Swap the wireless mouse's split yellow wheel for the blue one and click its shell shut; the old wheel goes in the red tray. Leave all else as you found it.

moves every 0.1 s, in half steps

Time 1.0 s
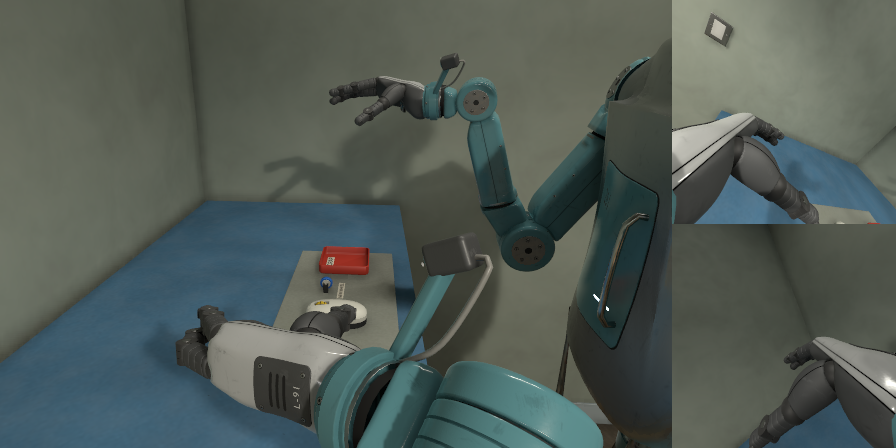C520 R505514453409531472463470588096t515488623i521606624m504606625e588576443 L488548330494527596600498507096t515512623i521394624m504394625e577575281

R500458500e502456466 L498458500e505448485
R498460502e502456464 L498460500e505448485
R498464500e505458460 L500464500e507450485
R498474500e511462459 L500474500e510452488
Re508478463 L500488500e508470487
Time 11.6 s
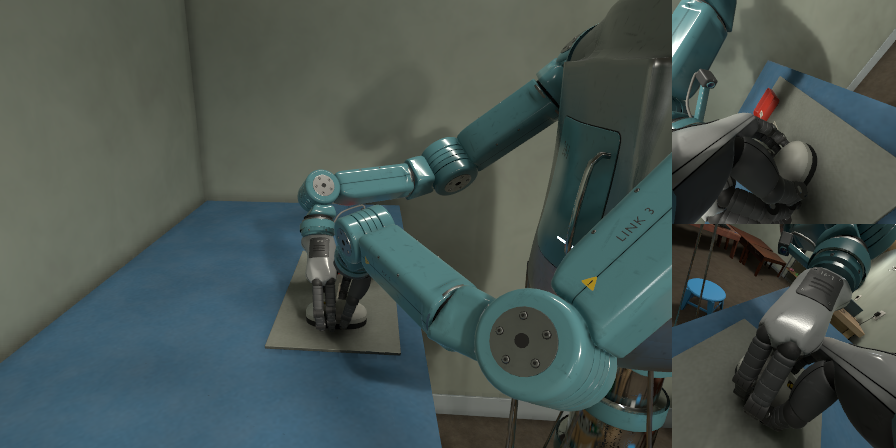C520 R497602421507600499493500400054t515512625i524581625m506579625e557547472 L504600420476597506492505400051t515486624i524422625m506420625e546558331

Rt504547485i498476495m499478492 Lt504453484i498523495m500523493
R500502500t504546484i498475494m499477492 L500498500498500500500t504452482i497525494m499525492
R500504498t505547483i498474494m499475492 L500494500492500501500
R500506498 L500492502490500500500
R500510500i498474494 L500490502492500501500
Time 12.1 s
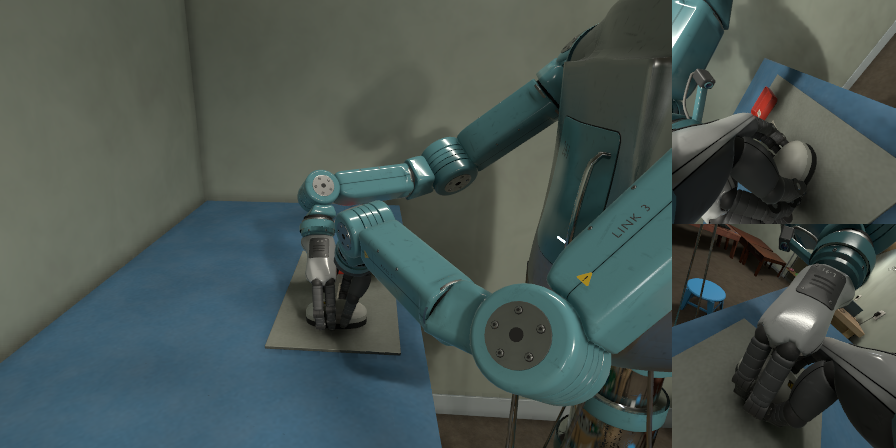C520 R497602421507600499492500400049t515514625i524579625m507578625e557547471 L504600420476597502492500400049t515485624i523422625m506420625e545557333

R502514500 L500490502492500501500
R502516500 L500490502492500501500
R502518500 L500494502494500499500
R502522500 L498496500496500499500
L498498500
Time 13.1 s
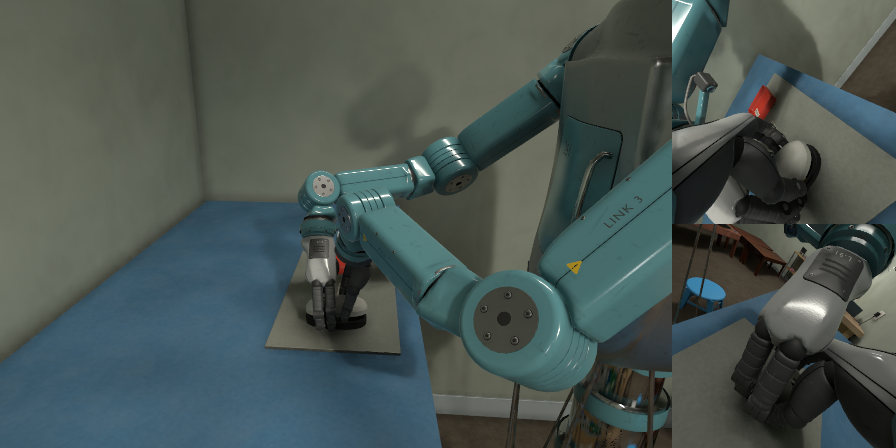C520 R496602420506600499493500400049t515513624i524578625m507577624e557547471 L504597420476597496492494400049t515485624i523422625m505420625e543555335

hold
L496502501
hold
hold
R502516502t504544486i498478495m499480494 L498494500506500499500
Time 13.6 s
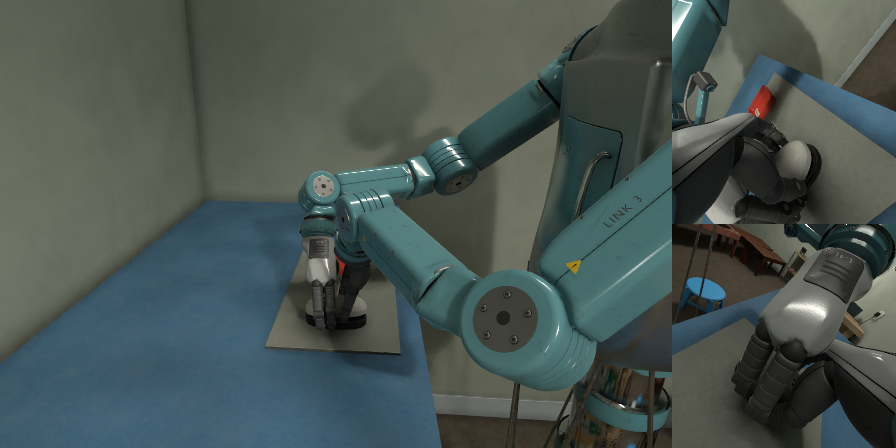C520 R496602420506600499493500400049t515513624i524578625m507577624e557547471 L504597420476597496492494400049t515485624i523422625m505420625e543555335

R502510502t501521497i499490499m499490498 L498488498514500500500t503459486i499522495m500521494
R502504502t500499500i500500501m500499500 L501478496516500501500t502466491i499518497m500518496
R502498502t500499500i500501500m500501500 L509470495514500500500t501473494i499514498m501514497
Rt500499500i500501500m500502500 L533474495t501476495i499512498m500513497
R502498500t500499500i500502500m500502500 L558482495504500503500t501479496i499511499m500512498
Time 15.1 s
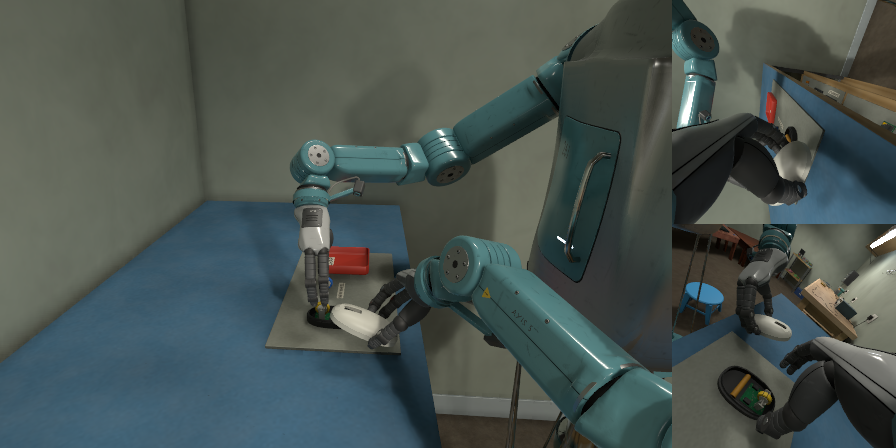C520 R494588421507600499493500400074t515502624i524591625m507591625e554542473 L514592392435575510490505401051t515487624i524422625m506420626e566558297

L482506485
hold
L500500500500500500500
hold
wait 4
L502500502
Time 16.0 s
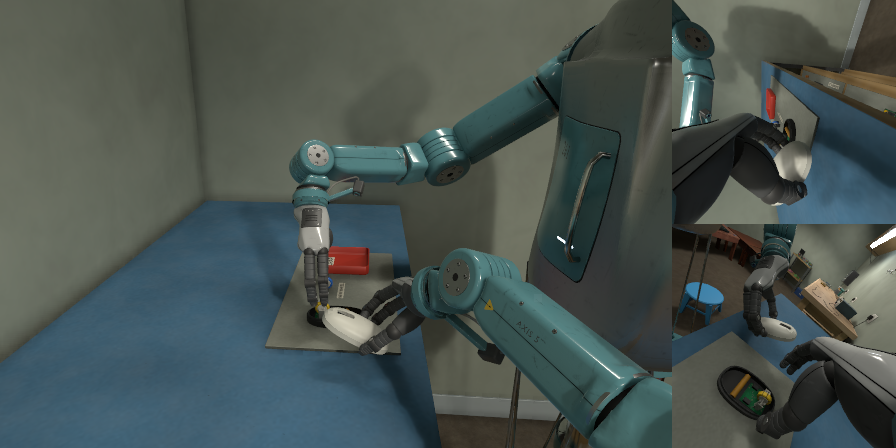C520 R494589421507600499493500400074t515502624i524591625m507591625e554542473 L512592391432572510490504401051t515487624i524422625m507420625e566557295

hold
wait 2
Ri499501500m500499500
Rt500497501i497504501m499488498 Lt502485498m499508498
Rt500492500i495510500m498468484
Rt500488499i493512499m499456461
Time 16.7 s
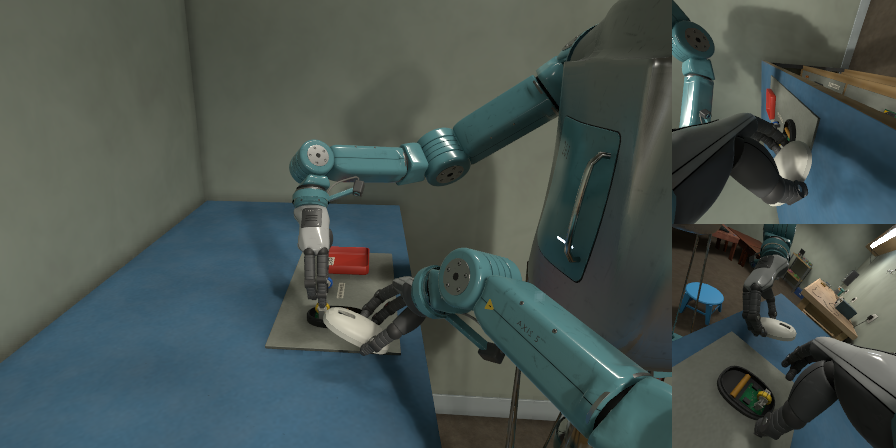C520 R494589421507600499493500400071t515497625i520598626m505568616e554542473 L512592391432572510490504401051t516487624i524422625m506420625e567557295

Rt500489498i494510498m500467455
Rm501484467
hold
Rm501499495
hold
hold
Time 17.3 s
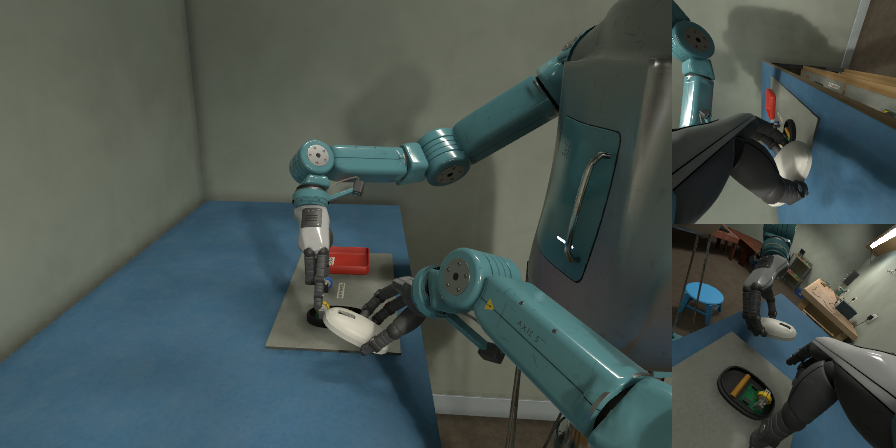C520 R494589421507600499493500400071t515488623i516606624m506543575e554542473 L512592391432572510490504401051t516487624i524422625m506420625e567557295

R500500502494508497500t500509502i499497501m500500499
R499502506489520492500t500515502i499491502
R500504510484532489500t500517501i500489501
R500504510480538487500t500513500i500489501
R500506512478542486500t500511500i500489500
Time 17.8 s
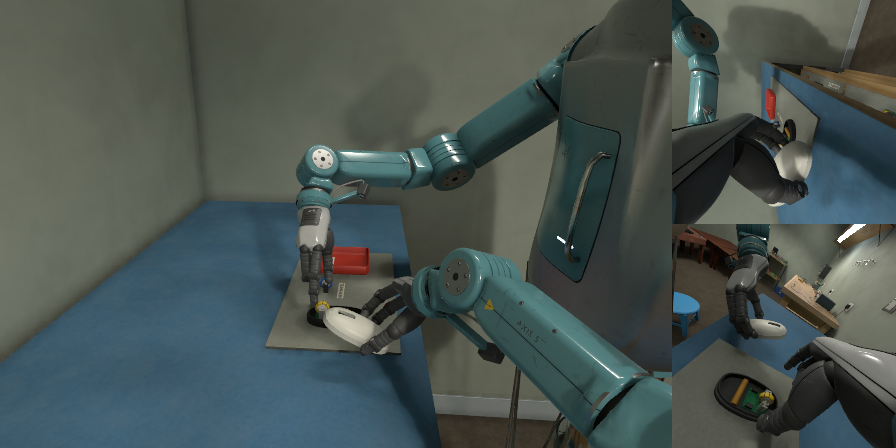C520 R494589422513598487472491404049t515505624i515594625m506543574e558546476 L512592391432572510490504401051t516487624i524422625m506420625e567557295

R500506510478544486500t500512500i500488500
R502506512478544486500i500489500
R502504511476544486500i500489500e543526523
R502506512476544486500t500503500i500489500e543526519
R502506512478542486500i500495500
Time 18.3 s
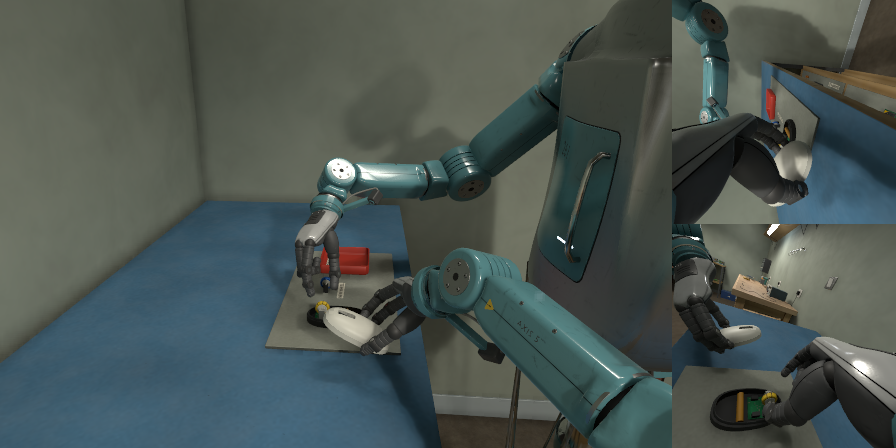C520 R494590424515592463439480424030t515517624i515579626m506543574e569553481 L512592391432572510490504401051t516487624i524422625m506420625e567557295

R502506511478542486500t500502500i500495500 Lt499485498
R503506509478544486500t500503500
R502508511478544486500t501500500i500499500
R502506511476544486500t501504499i501495499m500500499
R504506511476544486500t500502500i500499500m499500500
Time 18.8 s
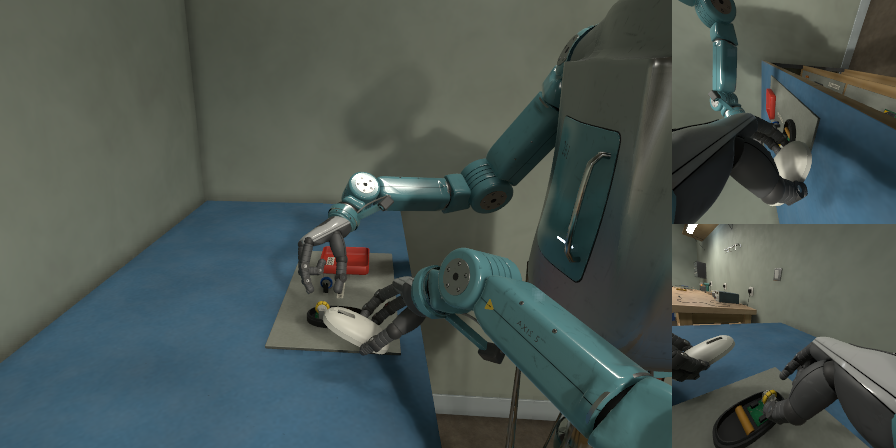C520 R494591426506579439410478463024t515519624i515573625m506543574e582561482 L512592391432572510490504401051t515487624i524422625m506420625e567557295

R505508509478544486500t500503499i500496499m499500500
R505508509478542486500t500507499i500493499m500500498
R505506507478542486500t500501500i500501500m500500501
R503504505482534489500t500499501
R503504505487526492500
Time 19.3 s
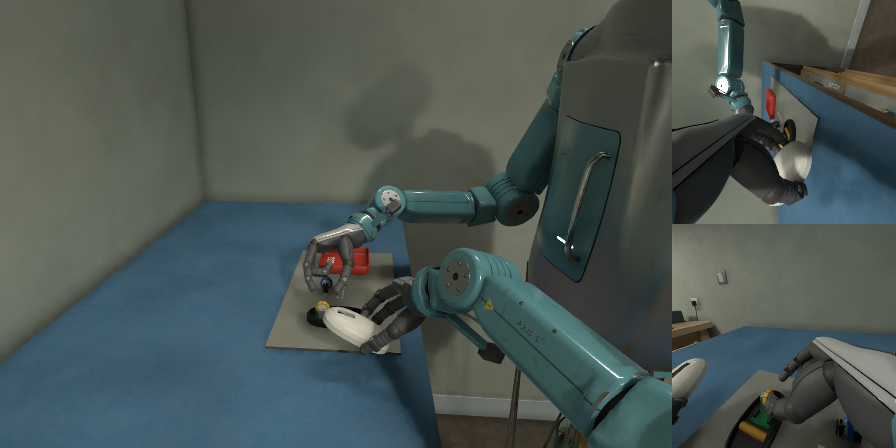C520 R495592428489566425401486502018t515523624i516570625m506543574e594566479 L512592391432572510490504401051t515487624i524422625m506420625e567557295

hold
R500502500498504500500
hold
R500500500
hold
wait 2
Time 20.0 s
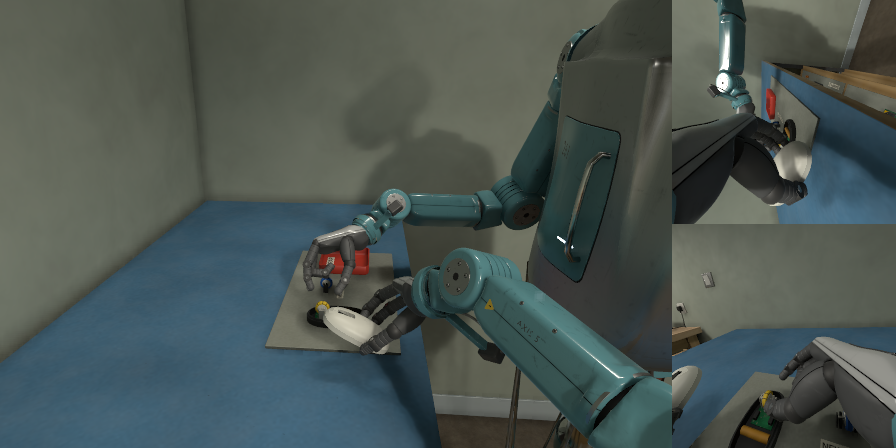C520 R495592428485564424401488509021t515522625i516572625m506543575e596567477 L512592391432572510490504401051t515487624i524422625m506420625e567557295

R499504494
R498506488
R497510479
R498514477500500498500
R499518480
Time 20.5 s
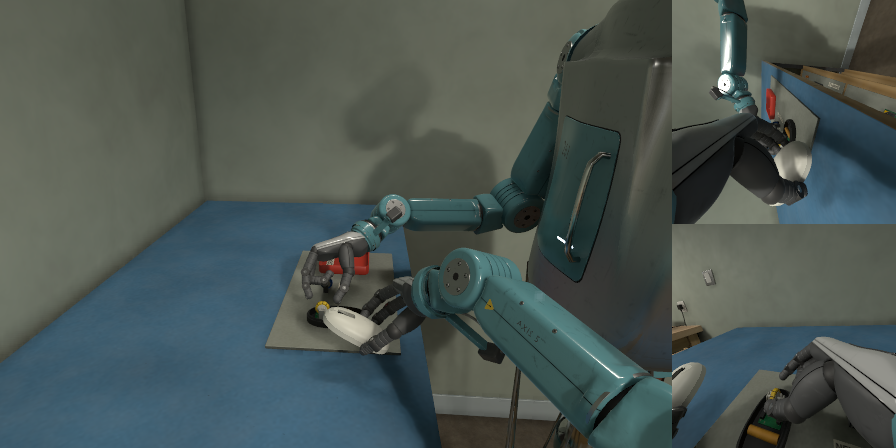C520 R494594424486564424401488509021t515522625i516572625m506543575e596568475 L512592391432572510490504401051t515487624i524422625m506420625e567557295

R498518488
R499516494
R498514498
R500512500
R500508500
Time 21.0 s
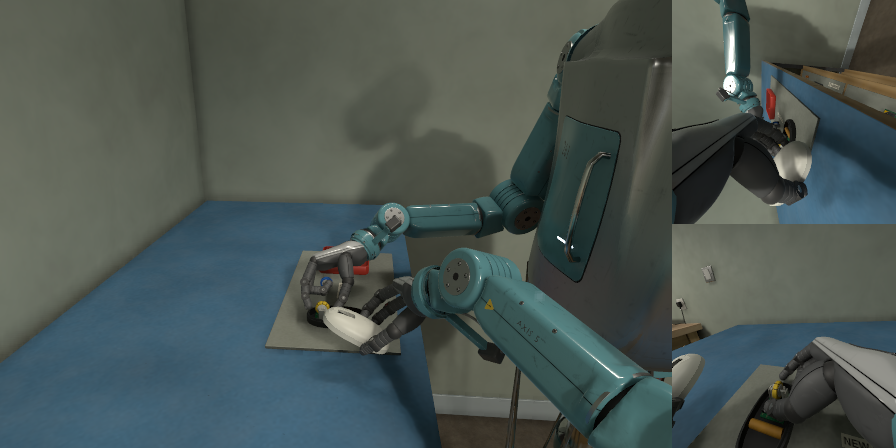C520 R494599423486564424401488509021t515522625i516572625m506543575e595568473 L512592391432572510490504401051t515487624i524422625m506420625e567557295

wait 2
R500500500
hold
Rt500504500i500498500
Rt500509500i500492500
Rt500512500i500489500 Lt501485498i498507499
Rt500505500i500490500
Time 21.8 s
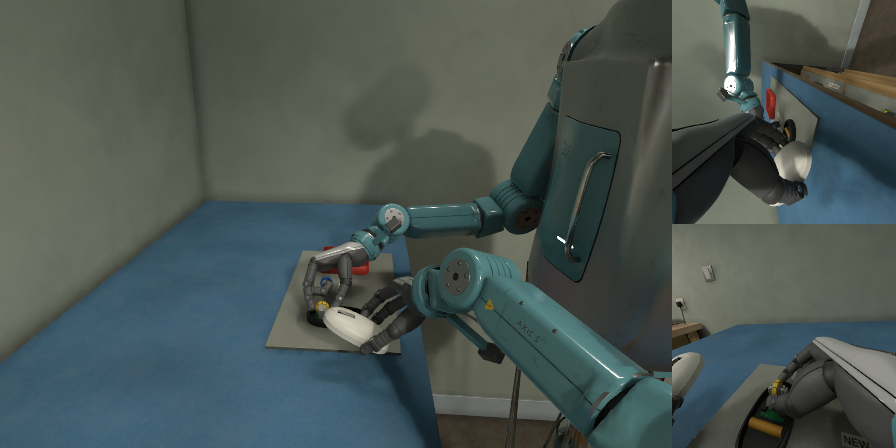C520 R494599423486564424401488509011t515529625i515565626m506543575e595568473 L512592391432572510490504401051t516487624i524422625m506420625e567557295

Rt500500499i500499500
Rt500504498i500496498m500500499
Rt501509497i501493497m500500497
Rt501512497i501490497
Rm500500497
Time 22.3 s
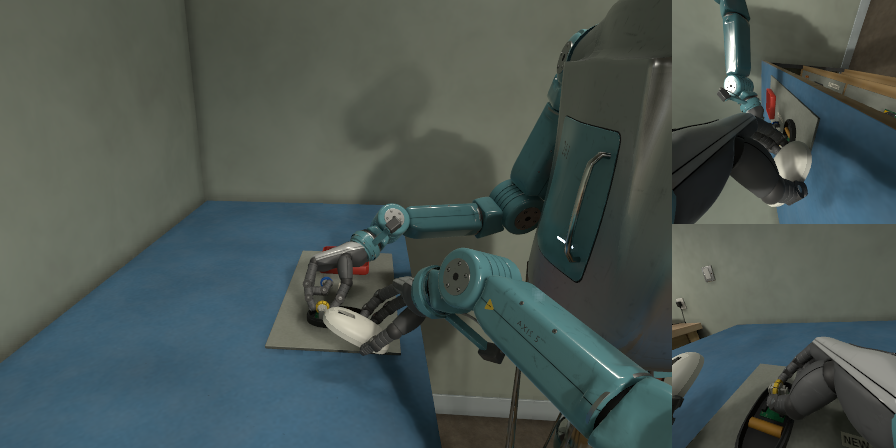C520 R494599423486564425401488509010t515529624i515564625m506543572e595568473 L512592391432572510490504401051t516487624i523422625m506420625e567557295

R500496500m500500497
R500492500m500500497
R504486499t500510498m500500497
R510482500
R518478501m500500497
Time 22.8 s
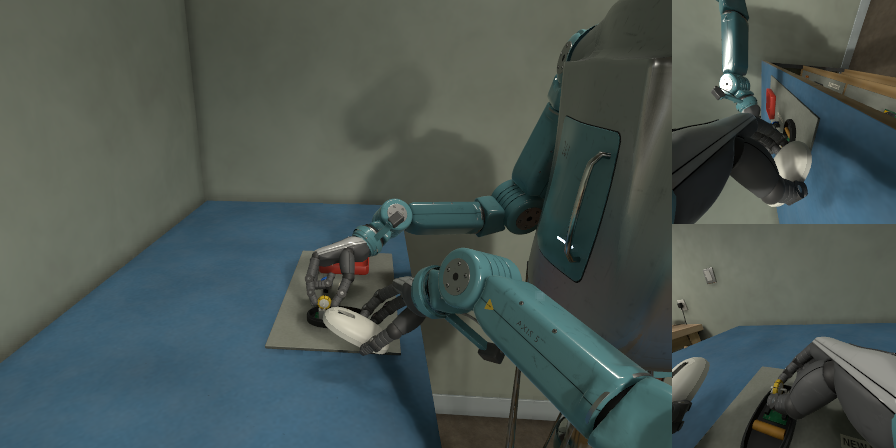C520 R495596423486564425401488509010t515530624i515565625m506544568e596569473 L512592391432572510490504401051t516487624i523422625m506420625e567557295

R521478506
R522484528m500500497
R519494558499500496500
R515500590499498494500m500500497 L500500500
R512502609499498492500
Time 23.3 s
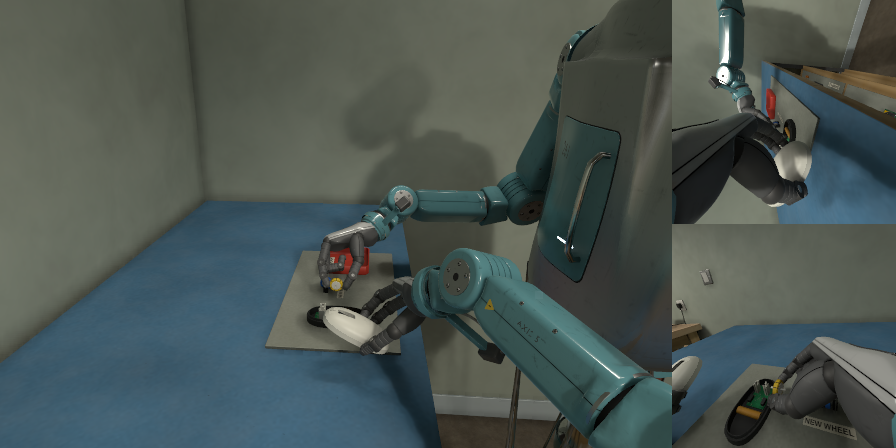C520 R501593437488564424401491508010t515530624i515565625m506544564e601566482 L512592391432572510490504401051t516487624i523422625m506420625e567557295

R510502619499498492500
R510502621499500492500m500501499
R510502619499500492500
R509504615499500492500 Lt499485498i500507499
R509502605
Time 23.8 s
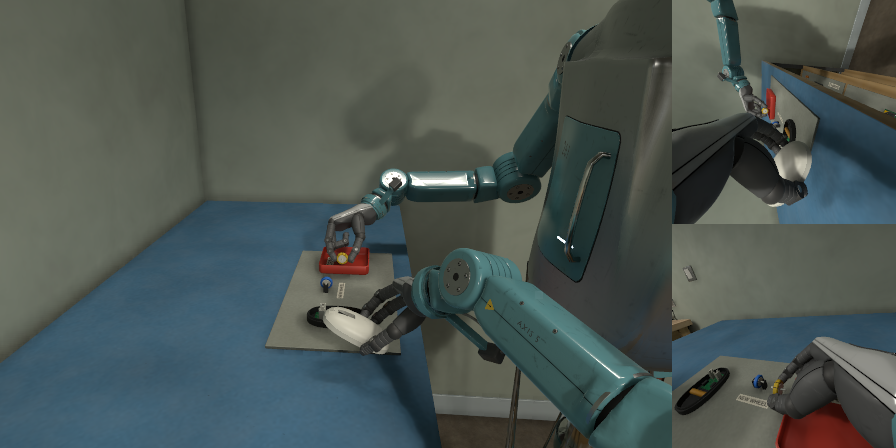C520 R504594468493564424400499508010t515530624i515565625m506545563e602558497 L512592391432572510490504401051t515487624i523422625m506420625e567557295

R509502593
R507500570
R504500549
R502500527
hold
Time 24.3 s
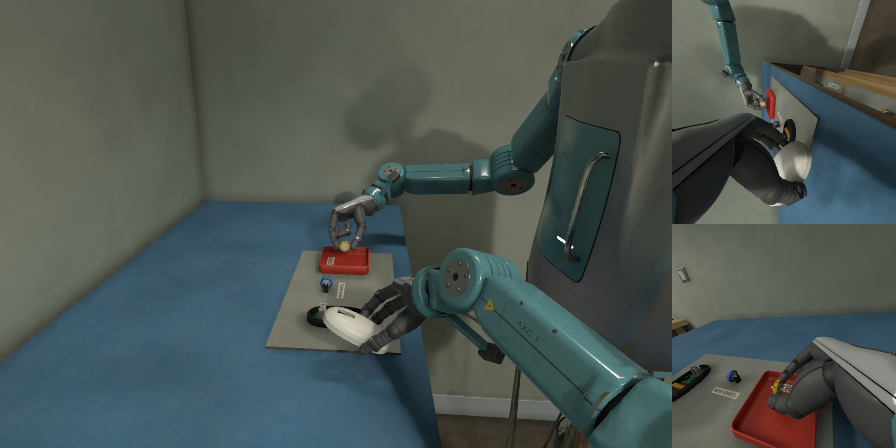C520 R505594482493564424400499508010t515530624i515565625m506545563e601555501 L512592391432572510490504401051t515487624i524422625m506420625e567557295

hold
hold
hold
R500510500
R502520498
R502528498
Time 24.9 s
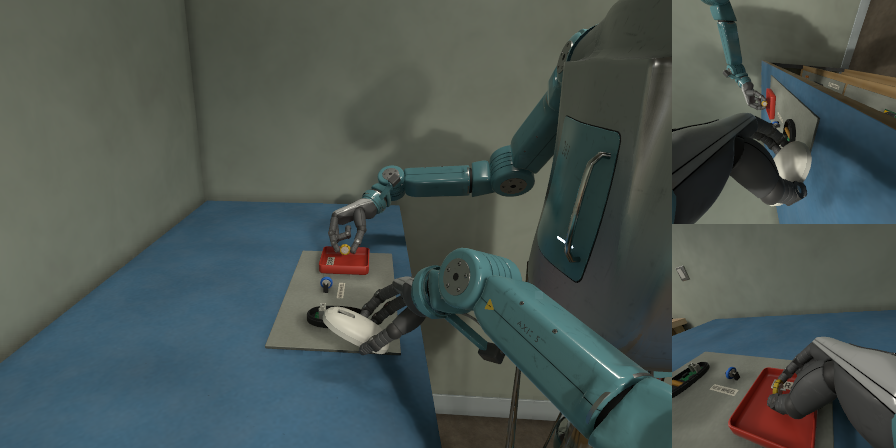C520 R505597482493564424400499508010t515530624i515565625m506545563e601555500 L512592391432572510490504401051t515487624i524422625m506420625e567557295

R500530498
R500524500
R500516500
Lt501485498
hold
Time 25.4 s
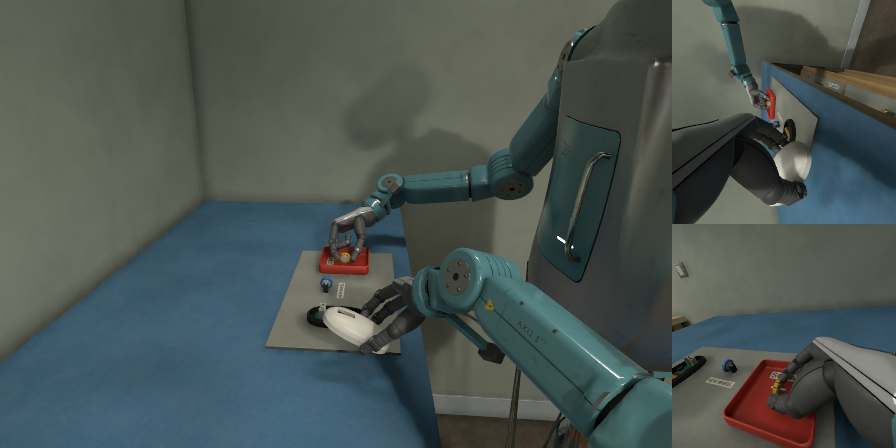C520 R505601482493564424400499508010t515530624i515565625m506545563e599557498 L512592391432572510490504401051t515487624i524422625m506420625e567557295

hold
Rt501505499i501495499
R500502500t501500500i500499500
Rt500499500i500501500
Rt500498500i500502500
Rt499498500i500502500
Rt499497500i500503500
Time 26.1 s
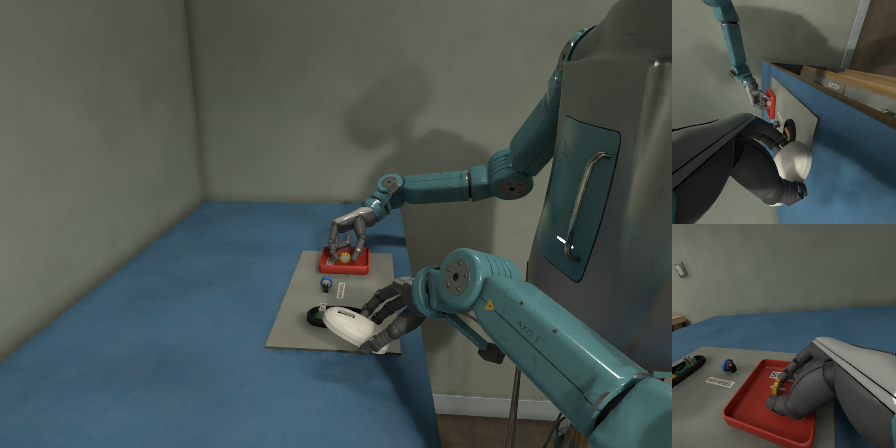C520 R505601482493565424400499508013t515527625i515567625m506545563e599557498 L512592391432572510490504401051t515487624i524422625m506420625e567557295

Rt500494500i500505500m500499504
Rm500498507
Rm500498508
Rm500500506
Rm500501505
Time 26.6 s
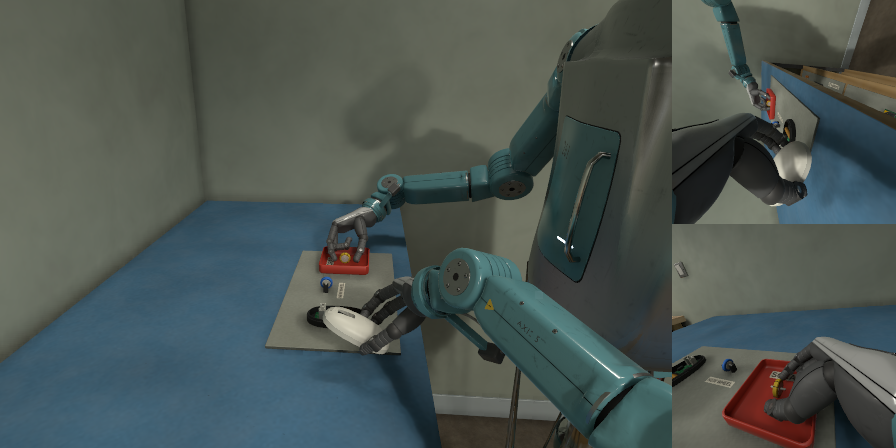C520 R505601482493564424400499508021t515522625i515572625m506542571e599557498 L512592391432572510490504401051t515487624i524422625m506420625e567557295

Rm500500502
Rm500500502
R500502500
R500500500m500501501
R500496500m500501501
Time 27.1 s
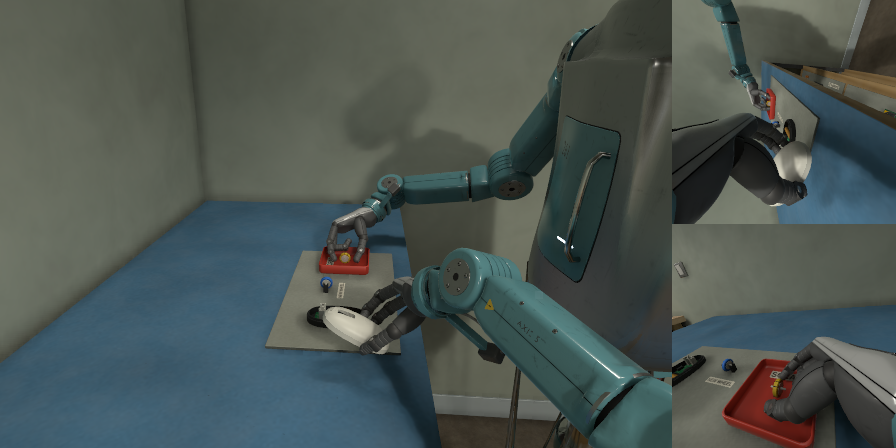C520 R505601482493564424400499508021t515522625i515572625m506543574e599557498 L512592391432572510490504401051t515487624i524422625m506420625e567557295

R500486500
R500476500
R499470494
R494468485500500502500
R488476465499500504500
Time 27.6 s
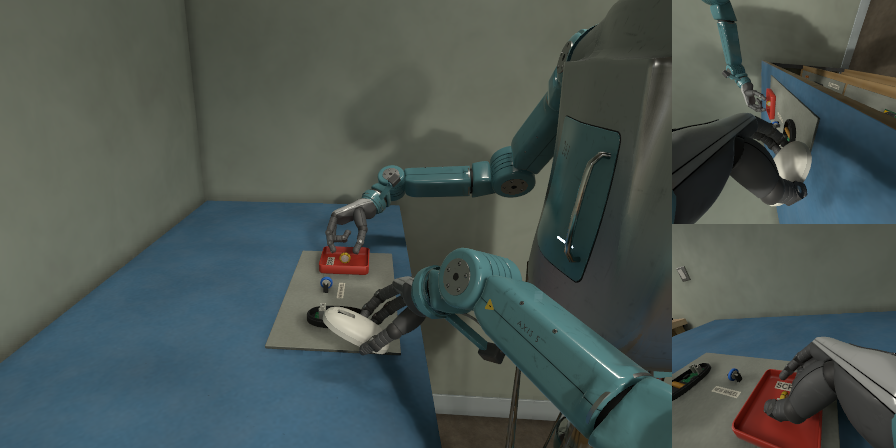C520 R505595480493565424400498508021t515522625i515572625m506544574e601556500 L512592391432572510490504401051t515487624i524422625m506420625e567557295

R478490439501500508500 Lt502485498
R471500420500500510500
R468504414500500510500
R470502422500500510500
R477502441501500508500
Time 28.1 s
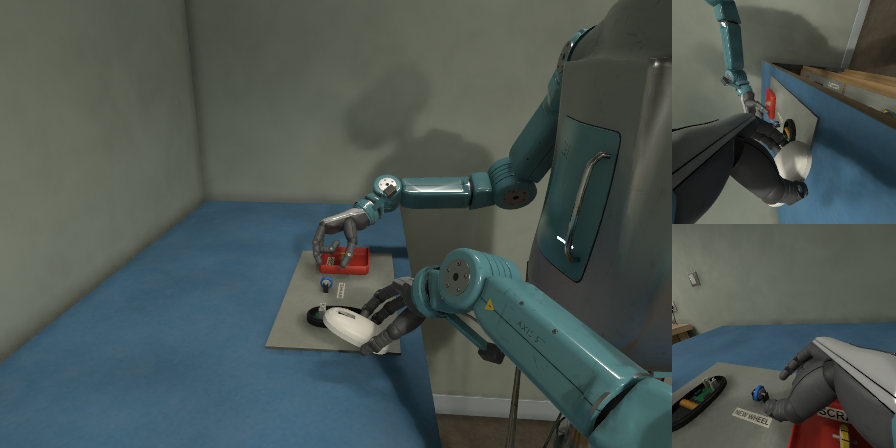C520 R497595461488564424401490508021t515522625i515572625m506544574e598561492 L512592391432572510490504401051t516487624i524422625m506420625e567557295

R486500463
R495502483500500502500
hold
hold
hold
hold
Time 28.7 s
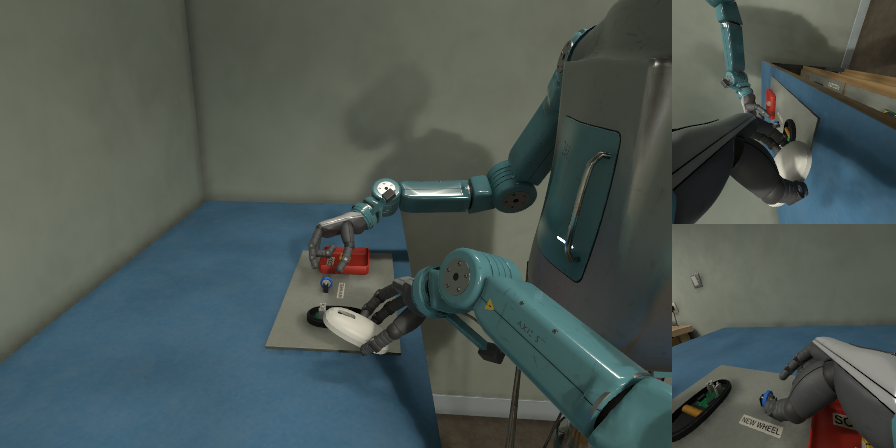C520 R495595456486564424401488508021t515522625i515572625m506544574e597562490 L512592391432572510490504401051t516487624i524422625m506420625e567557295

R499504494
R498508486 Lt499485498
R500514478
R500518476
R499522482
